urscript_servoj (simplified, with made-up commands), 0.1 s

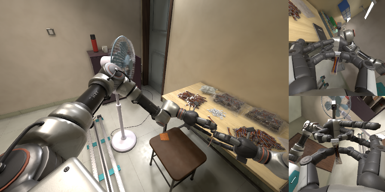R joints 52 37 -58 97 141 -42 65, 581 -3 950, 0 100 0, 62 0 -78, 7, tips 0 -14 129, 23 87 140, 0 10 131, -23 87 140. L joints 98 32 -135 100 58 42 166, 602 -1 966, 6 -100 -8, -60 -10 79, 11, tips 0 17 129, 23 -86 140, 0 -11 132, -23 -87 141. Torso joints 634. Base. Camera 122 53 1384, 67 49 -55, 59 -81 0
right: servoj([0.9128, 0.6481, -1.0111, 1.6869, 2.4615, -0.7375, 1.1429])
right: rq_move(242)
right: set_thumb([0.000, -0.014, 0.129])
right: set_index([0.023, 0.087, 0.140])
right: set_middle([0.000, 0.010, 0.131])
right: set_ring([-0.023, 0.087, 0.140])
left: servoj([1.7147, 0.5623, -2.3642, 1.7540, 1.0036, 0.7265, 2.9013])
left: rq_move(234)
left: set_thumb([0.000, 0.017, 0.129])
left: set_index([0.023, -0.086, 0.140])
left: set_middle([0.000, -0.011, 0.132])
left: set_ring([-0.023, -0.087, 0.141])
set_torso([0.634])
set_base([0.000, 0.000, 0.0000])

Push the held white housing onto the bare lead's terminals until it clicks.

right: rq_move(255)
right: set_thumb([0.000, -0.012, 0.127])
right: set_middle([0.000, 0.006, 0.128])
left: servoj([1.7124, 0.5629, -2.3626, 1.7564, 1.0044, 0.7246, 2.8975])
left: rq_move(255)
left: set_thumb([0.000, 0.013, 0.128])
left: set_middle([0.000, -0.005, 0.128])
left: set_ring([-0.023, -0.086, 0.141])
set_base([0.000, 0.000, -0.0004])
